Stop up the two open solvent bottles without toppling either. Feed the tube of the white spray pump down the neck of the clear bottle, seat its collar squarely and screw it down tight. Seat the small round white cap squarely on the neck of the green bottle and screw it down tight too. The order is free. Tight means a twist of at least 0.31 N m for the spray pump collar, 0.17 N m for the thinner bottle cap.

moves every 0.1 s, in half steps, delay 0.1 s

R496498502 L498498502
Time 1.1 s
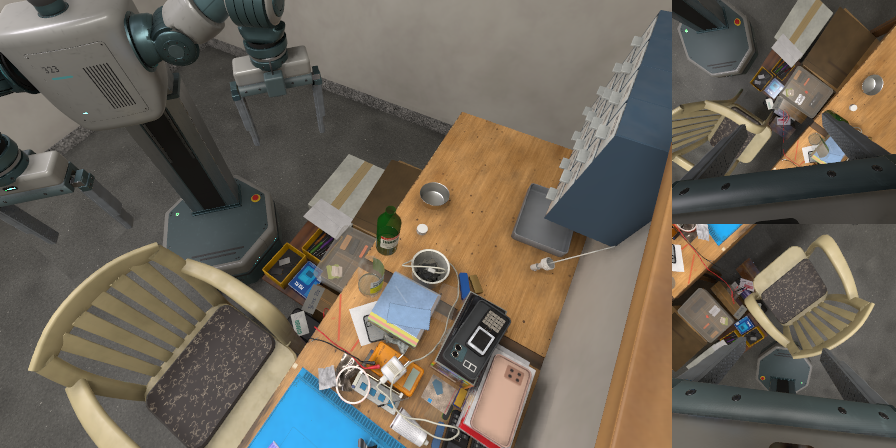C559 R376630328500600500402500480128e293576344 L465630383500600500598500520128e478560467

hold
L500498500498500500500
L506498494496498498500
L511500487492496498500
L519502481488496497500e504506504
L527502475484494497500e504508510
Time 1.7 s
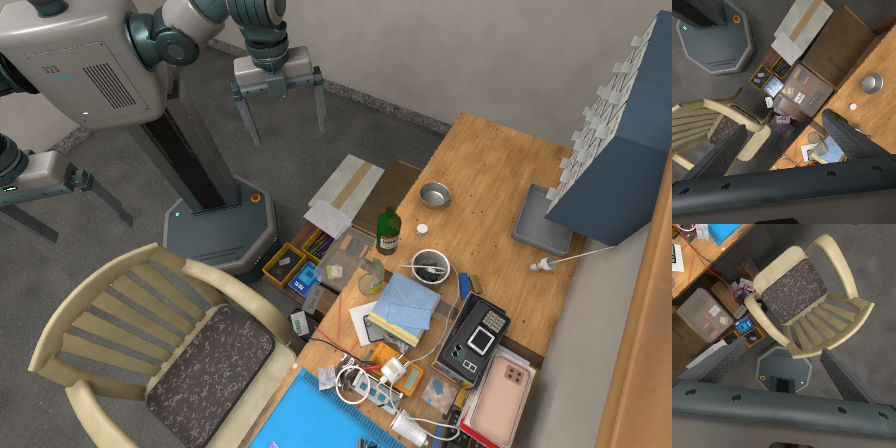C559 R376630328500600500402500480128e293576344 L466630381500600497598500521128e479561468

L534502468480494495500e507510512
L544500462476492495500e509516516
L552500455472492493500e511520517
L560498451468490492500e511522519
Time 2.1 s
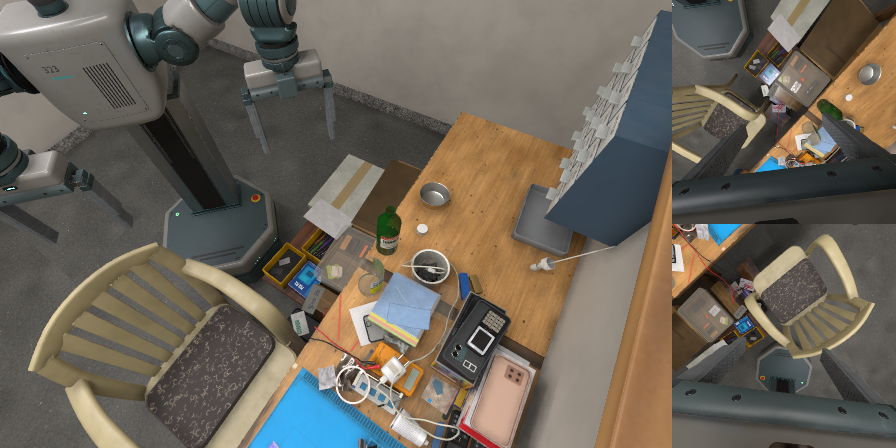C559 R376630328500600500402500480128e293576344 L474631375503599484597501525128e480563471

L567494447463490490500e513526521
L573490442461490490500e513528523
L579488440459490488500e515532523
L585484440455490488500e515536523
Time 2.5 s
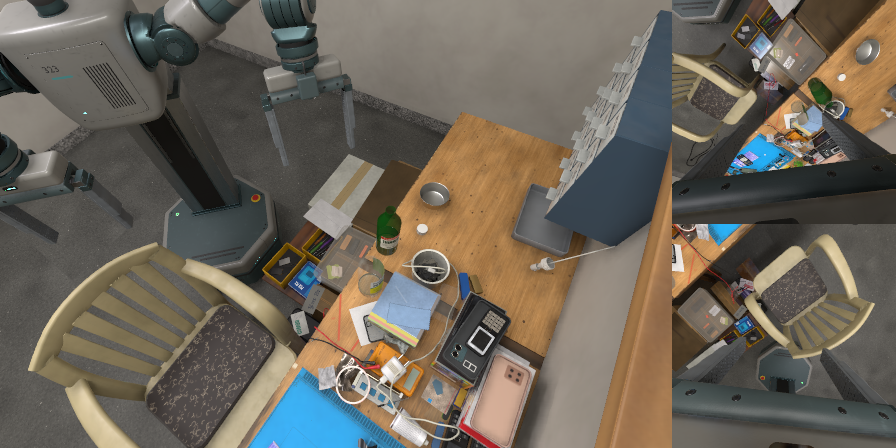C559 R376630328500600500402500480128e293576344 L484631367509594467595501530128e482568475

L589478437453492486500e515538525
L591474439451494484500e517544525
L593468439449494483500e517548525
L591464441447496481500e517550523
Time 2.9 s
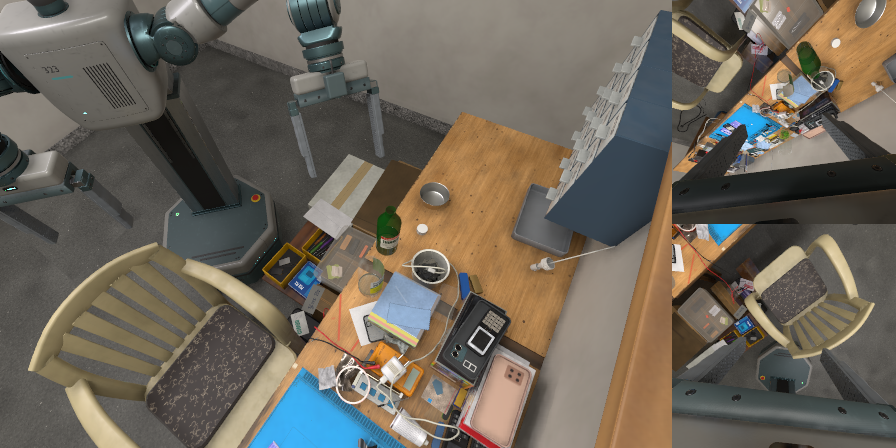C559 R376630328500600500402500480128e293576344 L499628356517582445594503533128e485574480

L589460443447498481500e517554521
L581456446447502479500e519558519
L574452450447506479500e519562517
L562450453445508477500e519564513
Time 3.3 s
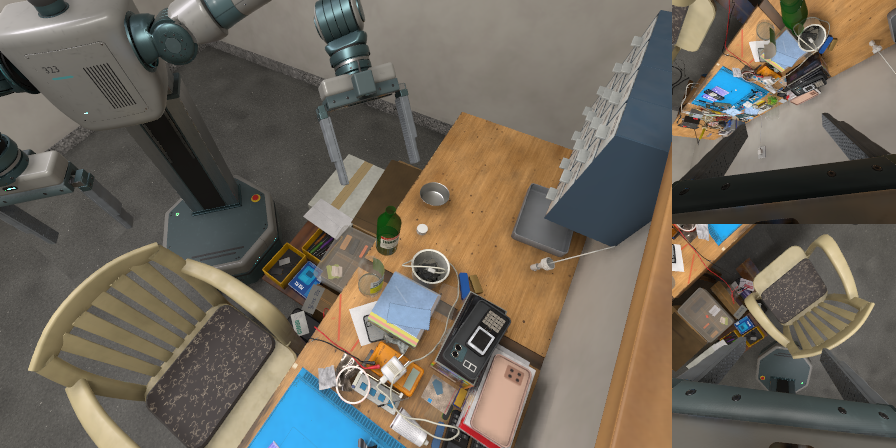C559 R376630328500600500402500480128e293575344 L514622347525560424594503533128e487583483

L550450457445512475500e518570509
L532452460447516473500e518572505
L516454463449522473500e518576499
L498458468450526470500e518578493
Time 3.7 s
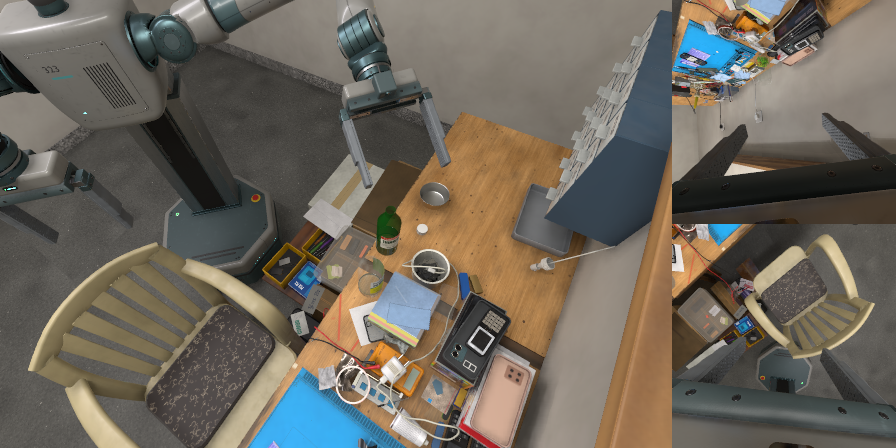C559 R376630328500600500402500480128e293575344 L523613338524527407597497524128e490593485

L481462471452530468500
L465466476454534464500e515582485
L451472480456536460500
L441482487462540456500
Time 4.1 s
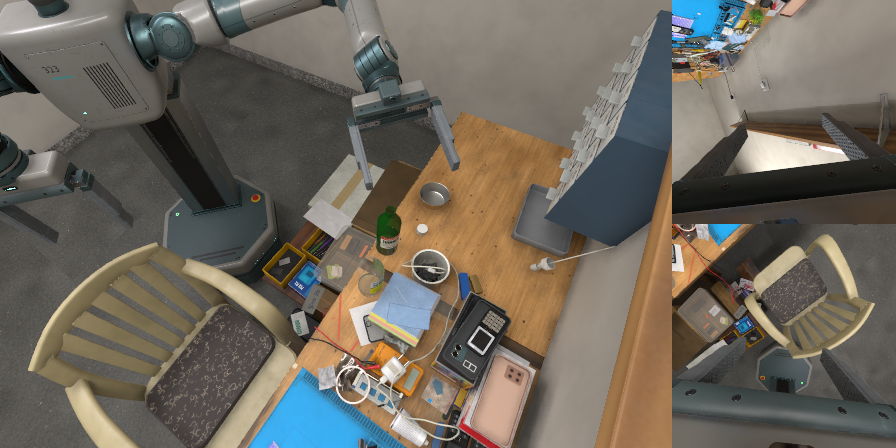C559 R376630328500600500402500480128e293576344 L520608334511502401598485511128e492605484

L437494491468540452500
L440508495473538447500
L446522497481534445500
Re506502502 L452536496487532445500e506560456
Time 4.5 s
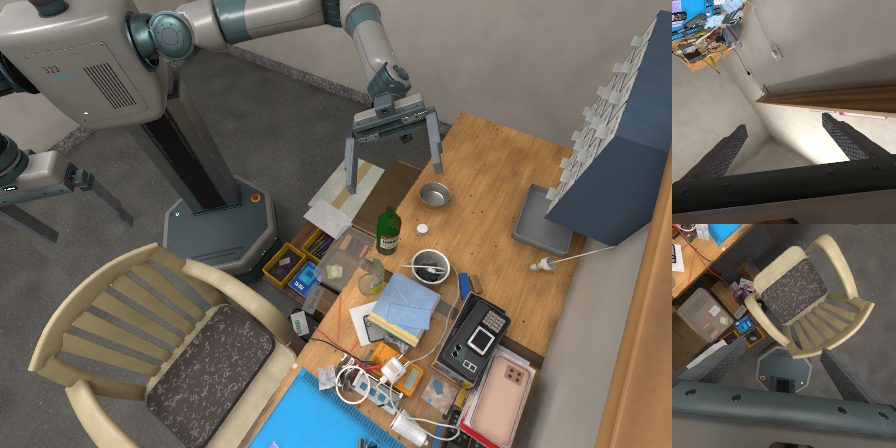C559 R376630328500600500402500480128e293576344 L510608332484484403589455493128e494615479

L460548496495530442500
L464562494501530440500
L464582492507532434500
L471598489513530433500e503530438
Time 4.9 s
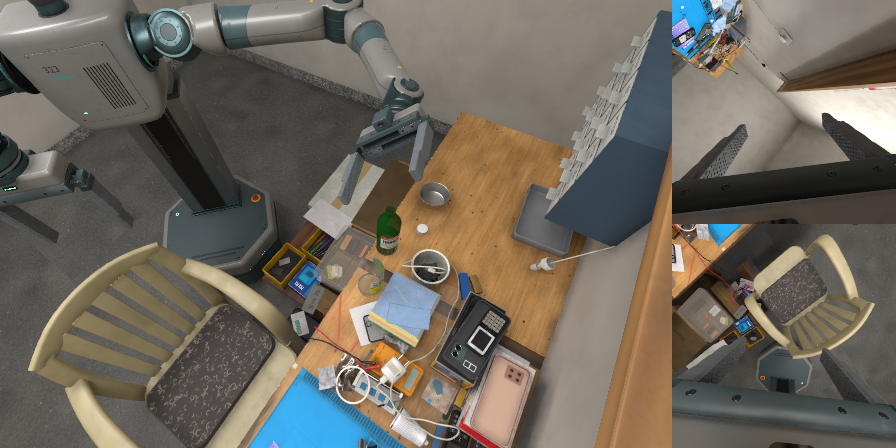C559 R376630328500600500402500480128e293575344 L505617331465491407568430481128e494622472

L482602493517526441500e503518438
L492604498521524443500e501512440
L498606504527524447500e499506442
L508608508531522448500
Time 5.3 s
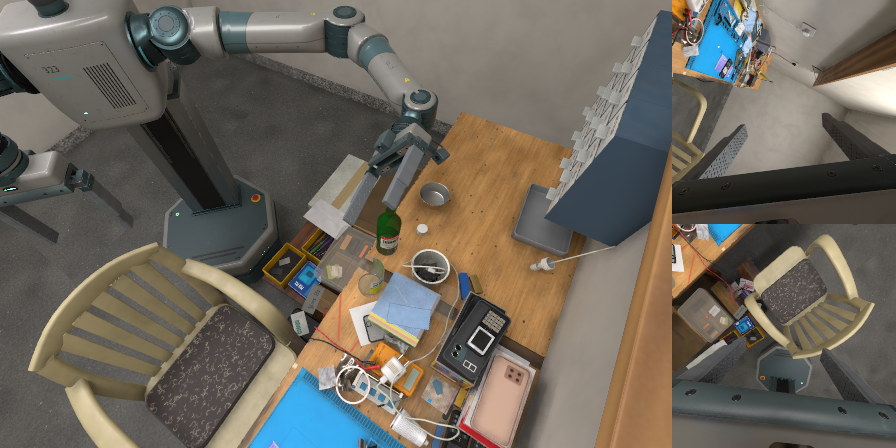C559 R376630328500600500402500480128e293575344 L503632330453511412542416467128e494624464

L519608513536520450500
L529606519538518452500
L539600528542516454500
L548590536544514456500e495486438
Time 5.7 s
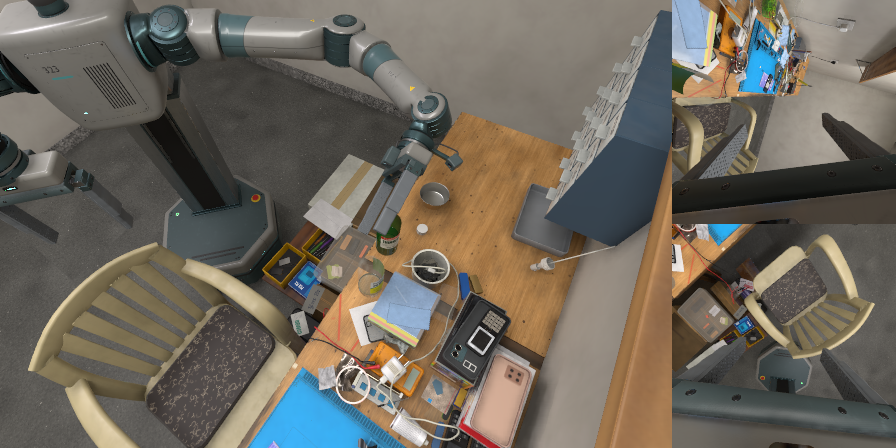C559 R376630328500600500402500480128e293575344 L506651332450541423513416447128e494624455

L556578541544510458500e495478442
L562568547544508460500
L567556553544506462500
L569544559544502464500
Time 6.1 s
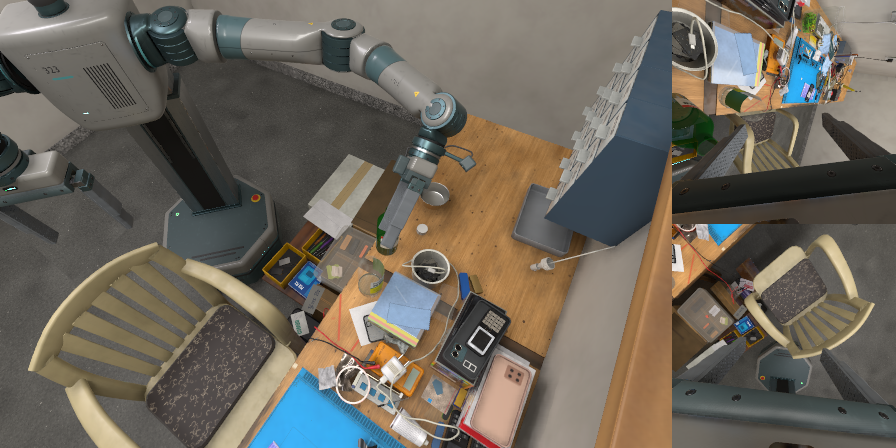C559 R376630328500600500402500480128e293575344 L516664338459569440491432428128e493621447

L569532563544500466500
L569520567542498468500
L567508567541496472500
L565500567539494474500
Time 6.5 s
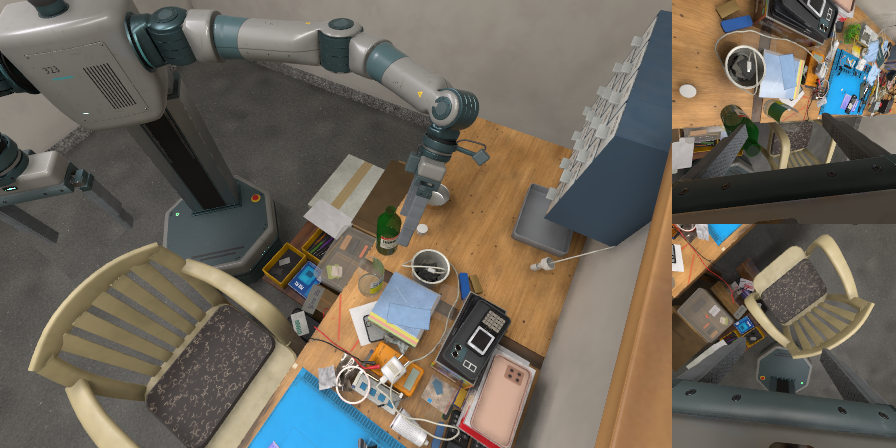C559 R376630328500600500402500480128e293575345 L529670350475589462480457412128e492617442

L561492565537494476500
L555484563535492478500
L551478562531492480500
L545476558529492483500
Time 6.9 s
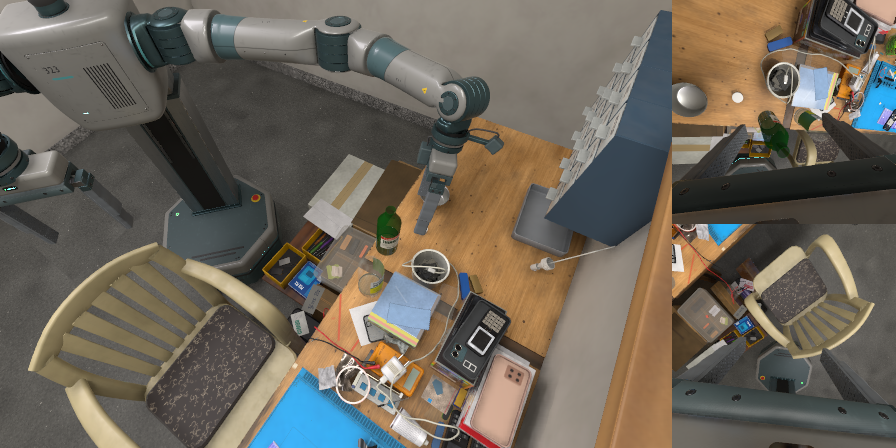C559 R376630328500600500402500480128e293575344 L538669359486597478479476405128e491613437

L539476554525492485500
L532476548523492485500
L526476543519494487500
L520478535515494489500
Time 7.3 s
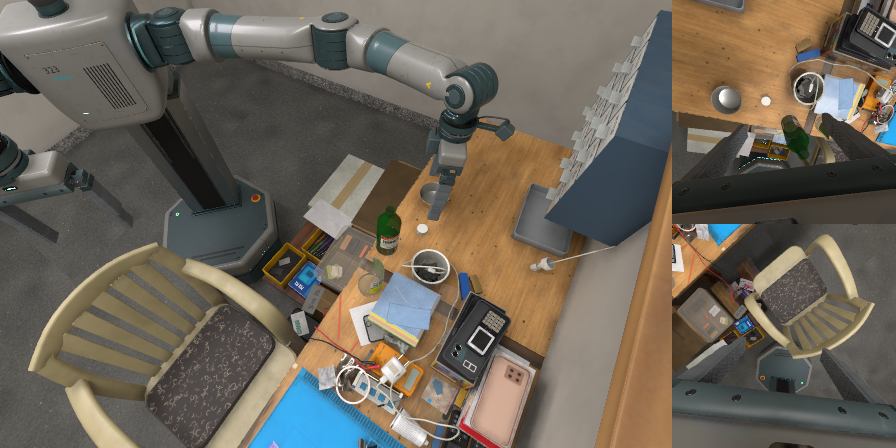C559 R376630328500600500402500480128e293575344 L545666367495600492482491402128e490609434

L515480529514496491500
L509484524510496494500
L505488516
hold
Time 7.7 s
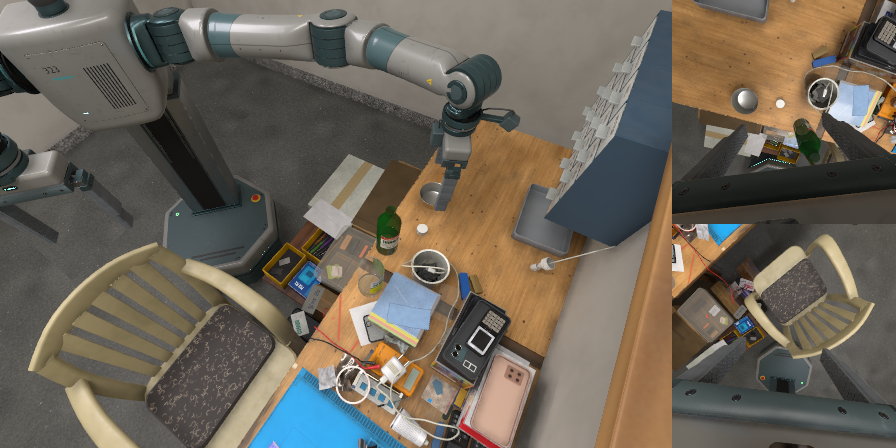C559 R376630328500600500402500480128e293575344 L548663372500600499484499401128e490608434

hold
hold
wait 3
L494494504
L492494504
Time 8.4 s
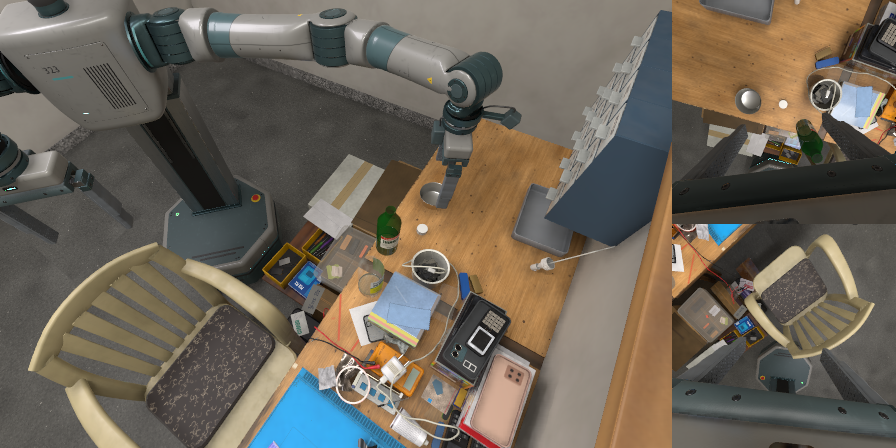C559 R376630328500600500402500480128e293575344 L549662372500600500485500401128e490608434

hold
hold
hold
hold
L494510502500500500460
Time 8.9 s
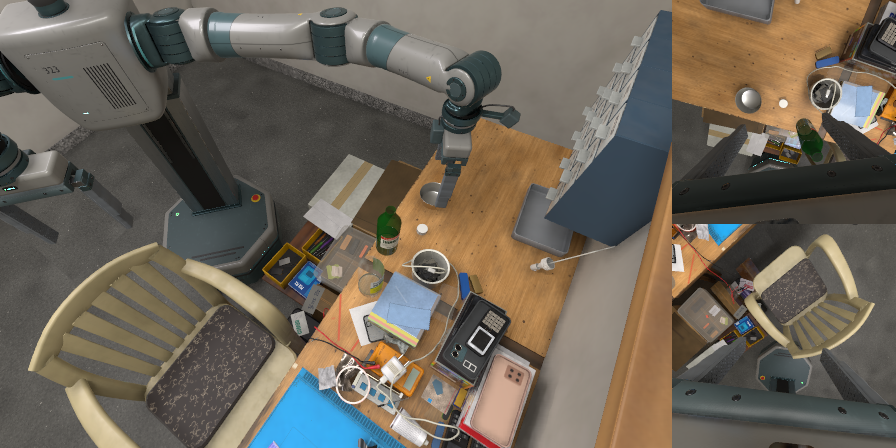C559 R376630328500600500402500480128e293575345 L548662373500600500485500401128e490608434

L494526502500500500460
L494554504500500500460
L494578504500500500460
L492604506500500500468
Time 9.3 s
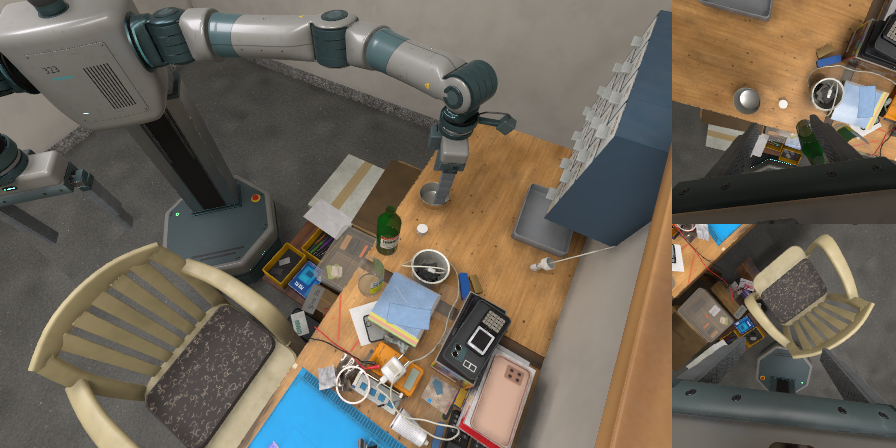C559 R376630328500600500402500480128e293575344 L548672373500600500485500401056e491611436

L490622506
L490632506
L490632504
L490624504
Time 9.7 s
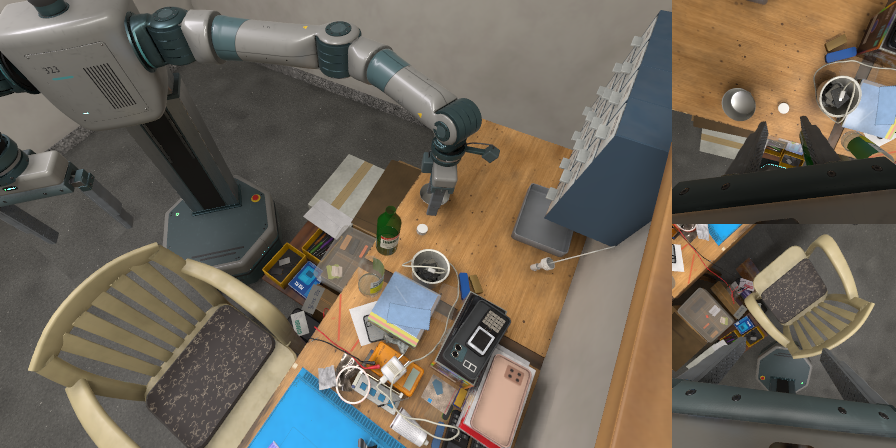C559 R376630328500600500402500480128e293575345 L547694373500600500485500401056e491620438

L490610504e495540486
L492586504
L494558502
L496532502
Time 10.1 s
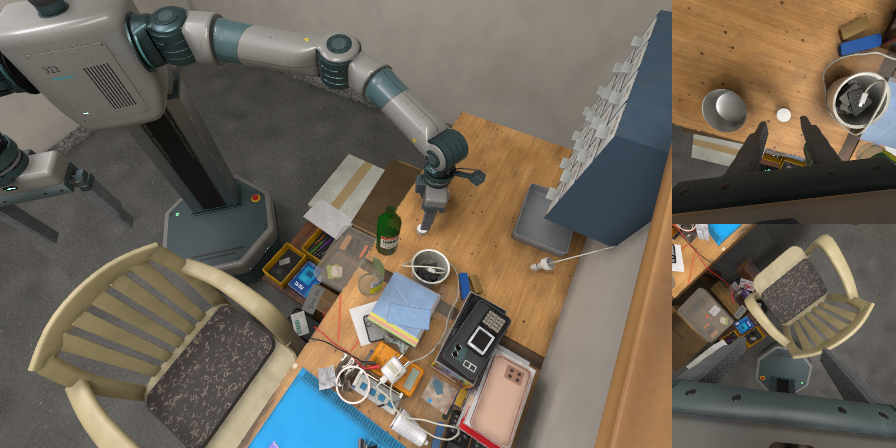C559 R376630328500600500402500480128e293575344 L546707373500600500485500401056e491625438

hold
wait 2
L496496502
hold
L496498502
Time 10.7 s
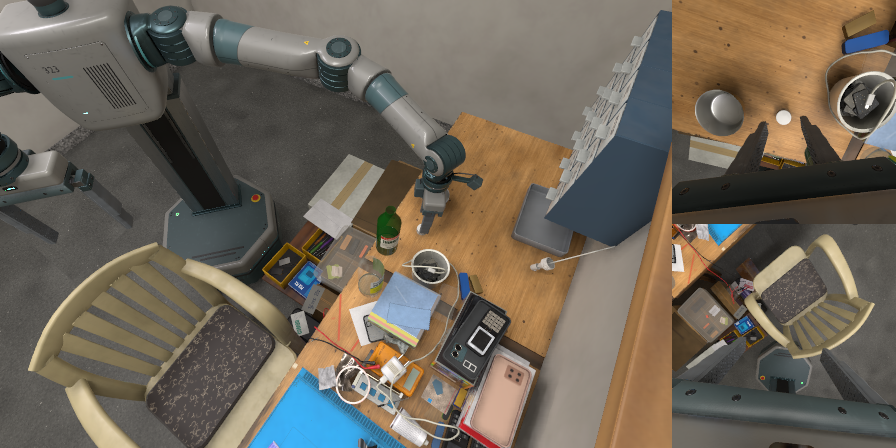C559 R376630328500600500402500480128e293575344 L546709373500600500485500401056e491626438

L496504502
L496516502
L496530502
L498540502
L498546502
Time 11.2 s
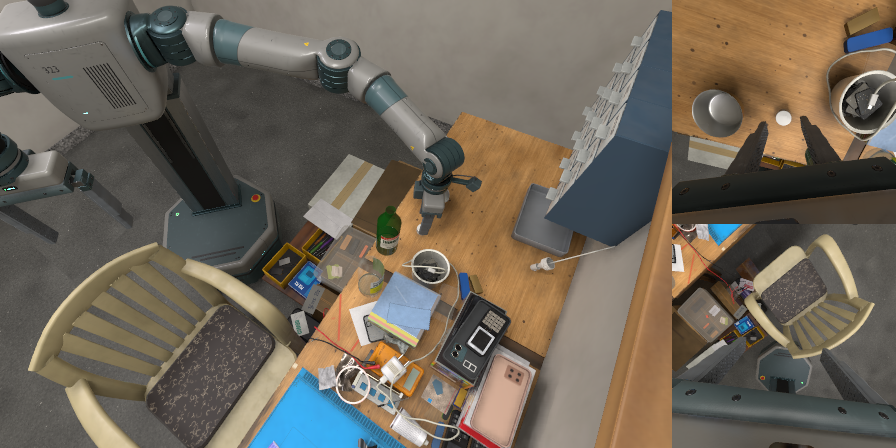C559 R376630328500600500402500480128e293575344 L546713373500600500485500401056e490628436

L498546502
L496540502
L496530502
L496518502
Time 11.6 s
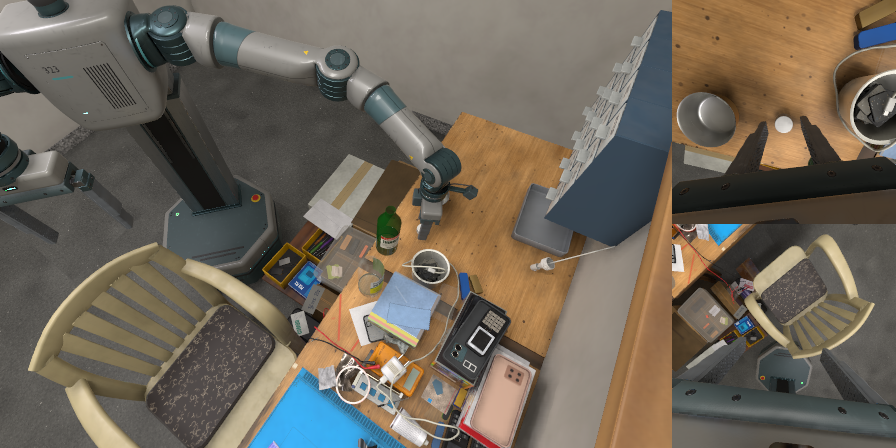C559 R376630328500600500402500480128e293575344 L546721373500600500485500401056e489632434

L498508502
hold
hold
hold
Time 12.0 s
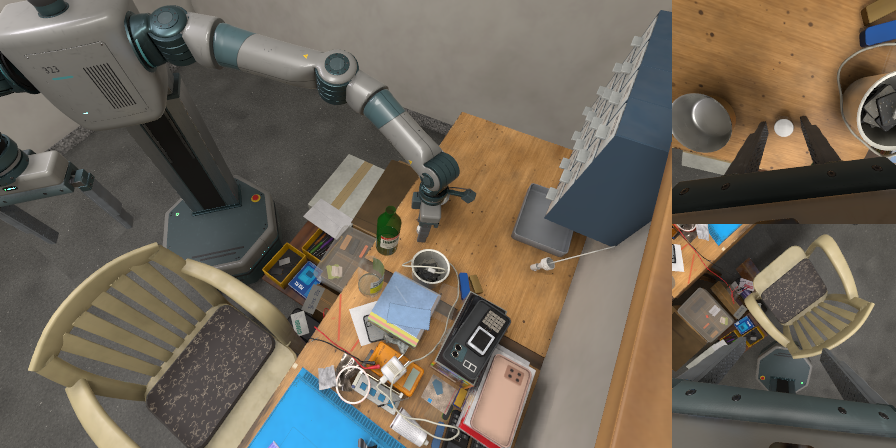C559 R376630328500600500402500480128e293575344 L546723374500600500485500401056e489632434

L496496502500500500460
L496496502500500500460
L496496502500500500460
L496496502500500500490
L496496502500500498490
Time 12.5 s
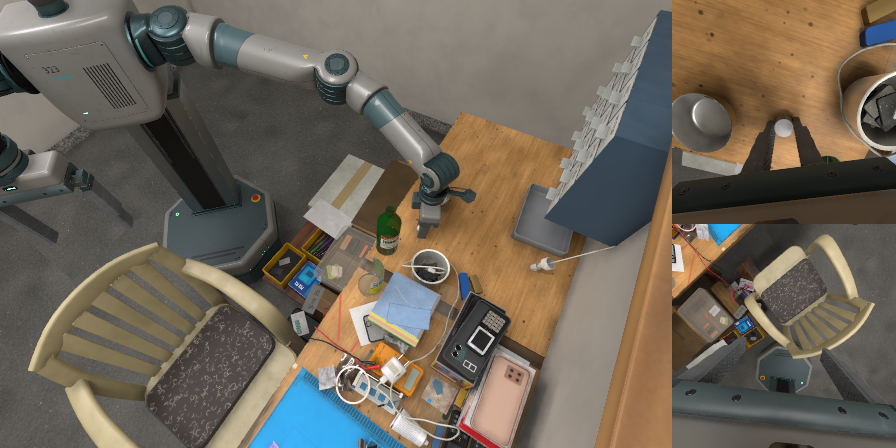C559 R376630328500600500402500480128e293575344 L546723374500600500485500401031e489632434

L496496502500500498490
hold
hold
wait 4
L498484502500490500500
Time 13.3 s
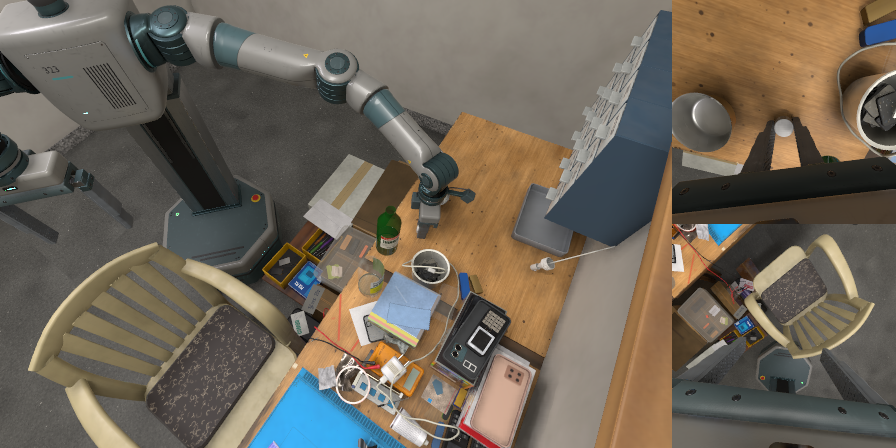C559 R376630328500600500402500480128e293575344 L546723374500600500485500401031e489632434

L498466502500478500500
L498434502500466500500
L498406502500460500500
L498378502500456500500
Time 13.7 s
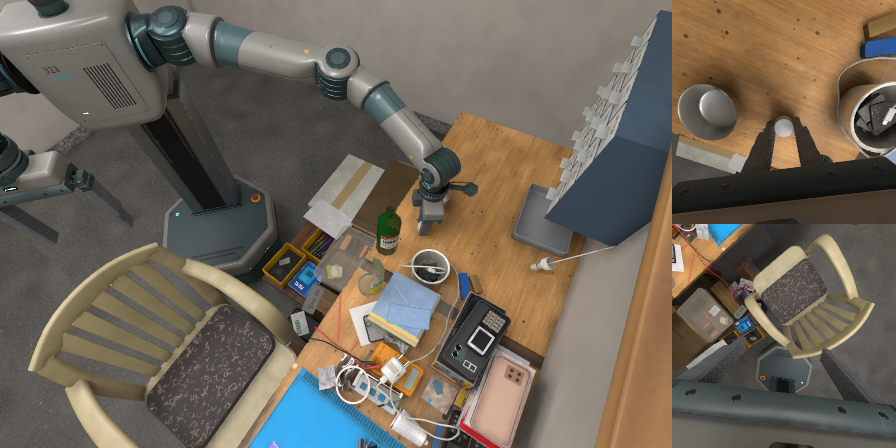C559 R376630328500600500402500480128e293575344 L546715374500600500500500400031e490628437

L498358502500452500500
L496346502500448500500
L492342500500444502500
L486344499500442502500
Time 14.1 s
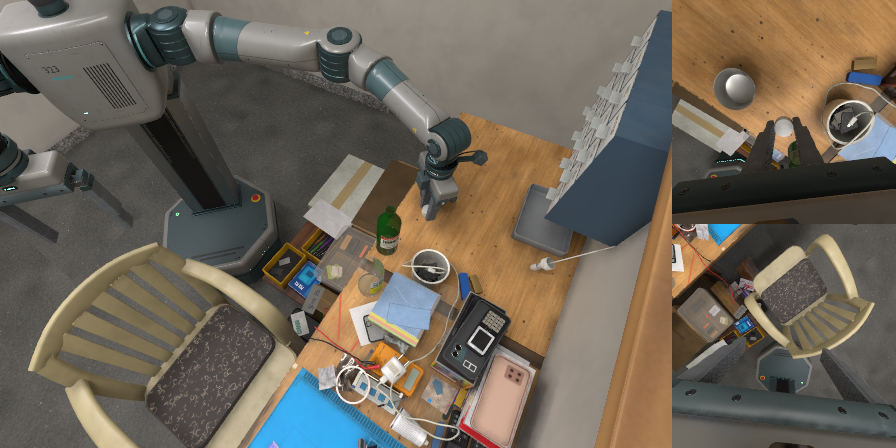C559 R376630328500600500402500480128e293575344 L546691373500600499529499404031e492619440

L476352495502442502500
L459372486502442500500
L441396477502444500500
L420430468502444500500e496474500
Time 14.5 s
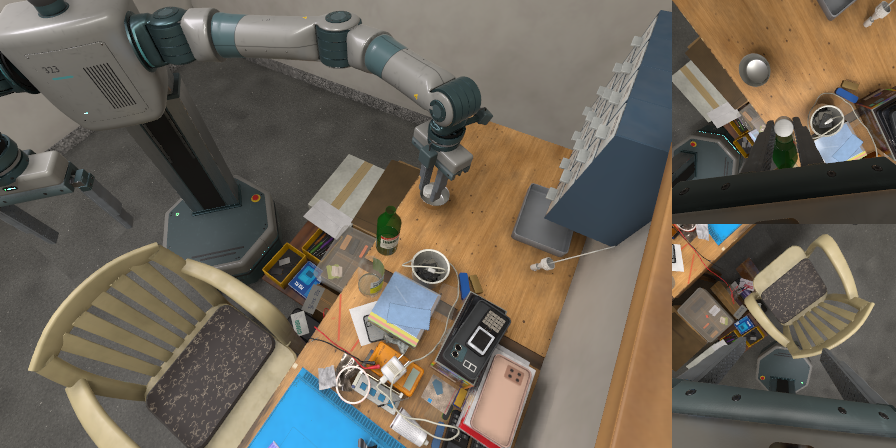C559 R376630328500600500402500480128e293575344 L541669371500600500558500419031e492612441

L402458461500446500500
L398480459500450502500
L402490463500454502500
L422496470500458502500
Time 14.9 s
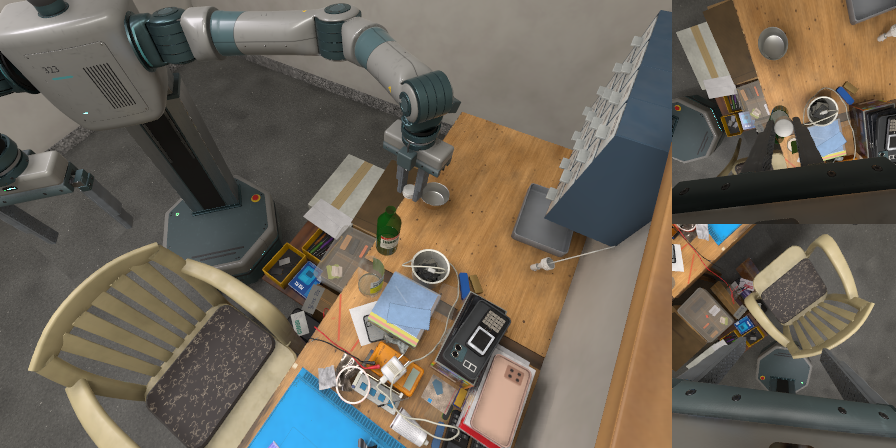C559 R376630328500600500402500480128e293575344 L524664364501600500581500442031e492610442

L443498479500464502500
L467498490498476502500
L484498497
L492498500
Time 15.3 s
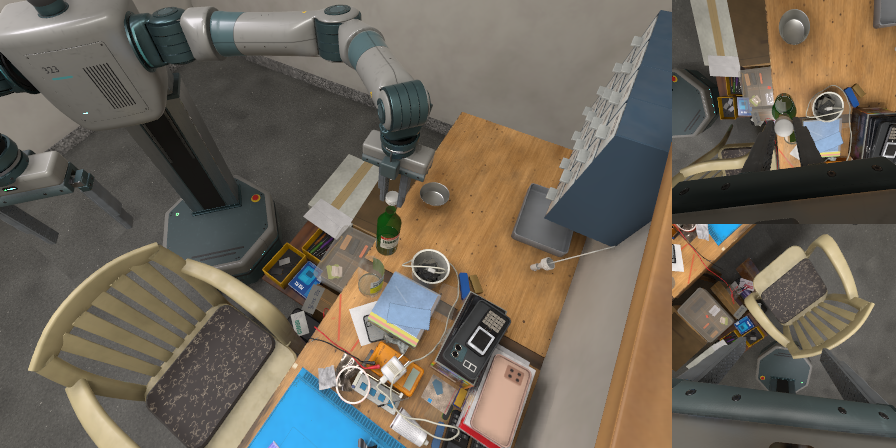C559 R376630328500600500402500480128e293575344 L519664362500600500588500453031e492610442

hold
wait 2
L498500502
L498506502
L498514502
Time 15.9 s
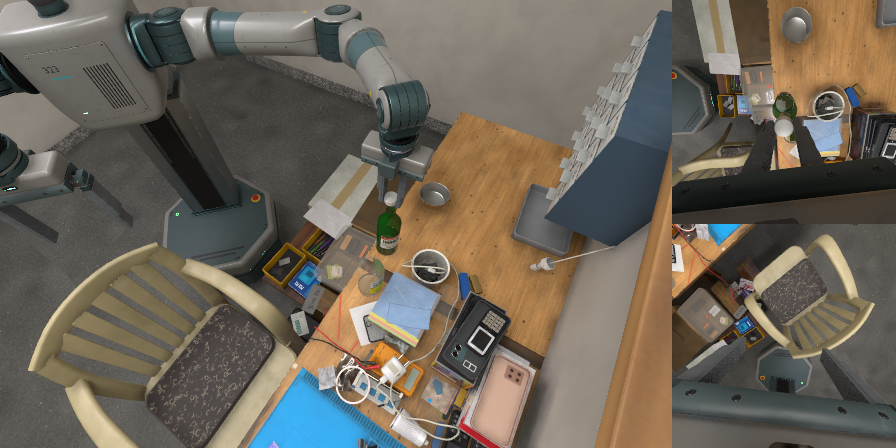C559 R376630328500600500402500480128e293575344 L519665361500600500588500453031e492610442

L498522500
L498528500
L498528500
L498524500
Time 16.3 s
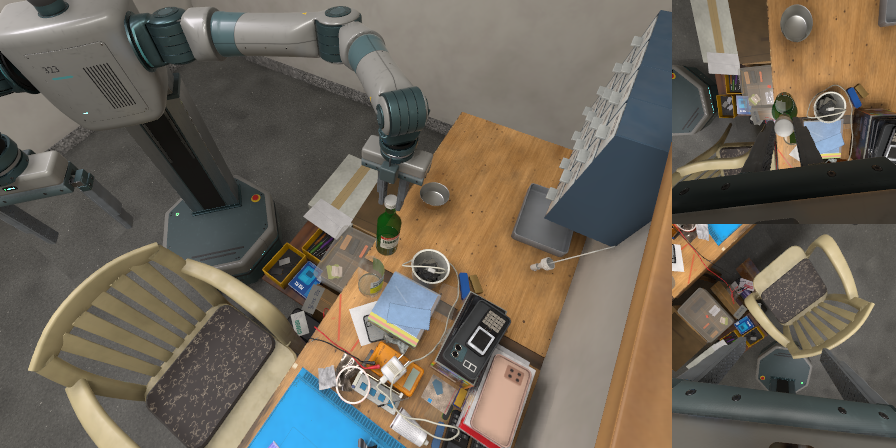C559 R376630328500600500402500480128e293575344 L519669361500600500588500453031e492612442

L498516502
L498508502
hold
hold
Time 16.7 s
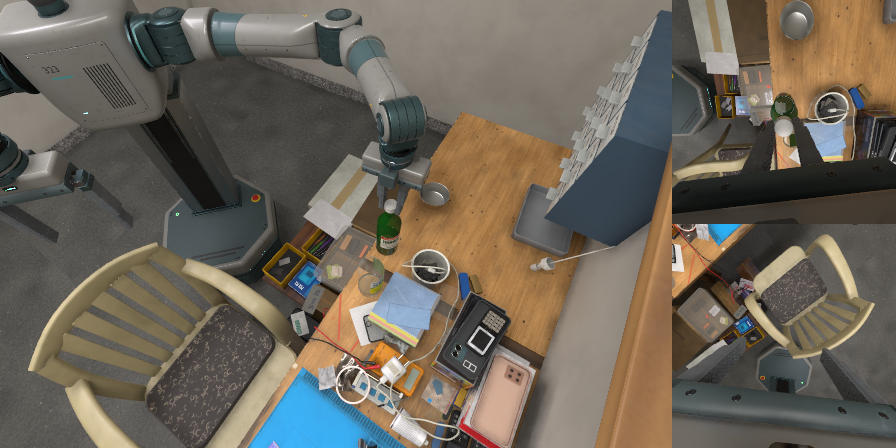C559 R376630328500600500402500480128e293575344 L519672361500600500588500453031e492613442

hold
L498500502
L498502502
L498506502
L498510502
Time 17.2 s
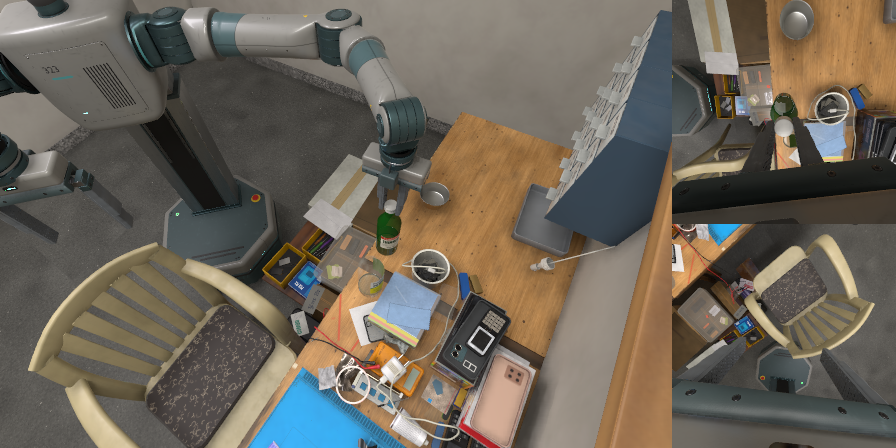C559 R376630328500600500402500480128e293575344 L519673361500600500588500453031e492613442

L498514502
L498514502
L498512502
L498508502
